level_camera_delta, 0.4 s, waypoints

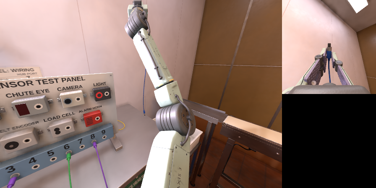R -11 -272 610, 2 -61 79, 100 0 -2, 13. Base. Head -22 19. Camera 1353, 0 33 94, 100 0 0

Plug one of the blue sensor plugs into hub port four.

R500500500500500500487 B478512485
